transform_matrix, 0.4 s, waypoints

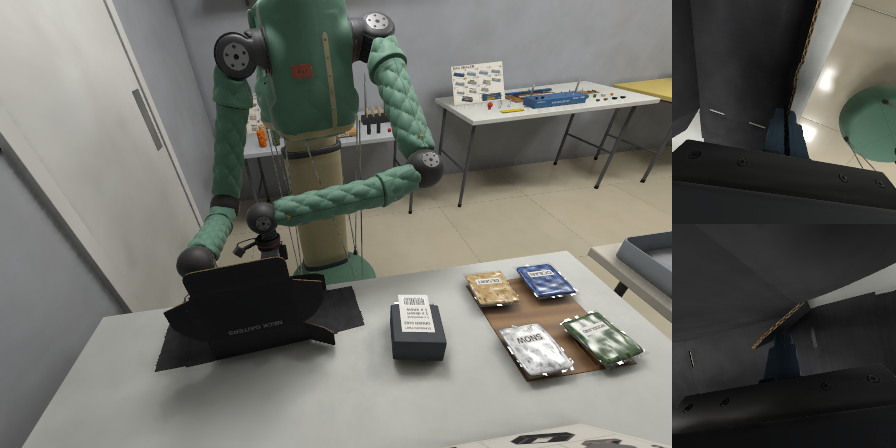R 709 -431 39, 43 12 -89, -9 -98 -18, 0. L 588 -281 61, 22 -2 -98, -97 9 -22, 3. Base. Camera 1259 -243 709, -79 19 -58, 28 96 -8
right matrix: 0.898 -0.091 0.431 0.709 -0.158 -0.979 0.125 -0.431 0.411 -0.180 -0.894 0.039; gripper: 0.000
left matrix: -0.089 -0.972 0.216 0.588 -0.996 0.087 -0.018 -0.281 -0.001 -0.217 -0.976 0.061; gripper: 0.003
base: 0.000 0.000 0.000

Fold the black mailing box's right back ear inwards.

right matrix: 0.898 -0.089 0.431 0.724 -0.158 -0.979 0.126 -0.418 0.410 -0.181 -0.894 0.038
left matrix: -0.091 -0.972 0.218 0.588 -0.996 0.089 -0.016 -0.281 -0.004 -0.218 -0.976 0.059; gripper: 0.000
